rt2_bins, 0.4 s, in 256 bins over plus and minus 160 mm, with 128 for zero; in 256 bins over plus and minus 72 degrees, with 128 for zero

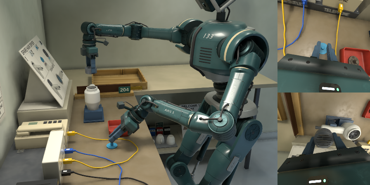R 557 -336 220, 1 0 -100, -17 99 -1, 57. L 554 91 42, 69 -18 -70, -26 -97 0, 22. Base. Camera 784 1120 623, -30 -89 -34, -95 32 0

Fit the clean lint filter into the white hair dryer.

0 128 128 128 128 128 128 144 130 127 116 128 128 128 205 128 128 128
